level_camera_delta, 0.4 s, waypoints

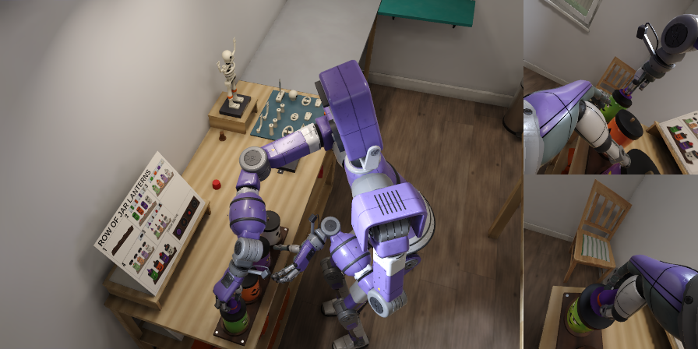R -175 1379 617, 0 100 1, -76 1 -65, 23, tips 16 26 124, 24 65 126, 7 64 125, -10 43 56. L -29 1388 763, -93 37 6, 6 0 100, 96, tips 15 9 124, 21 -103 125, 4 -103 125, -12 -103 121. Base. Camera 1552, -4 77 64, 100 6 0

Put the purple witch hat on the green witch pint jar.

R500514500500500500486t501514496i499493498m500493497r500500500 Lt500500500 B500500500
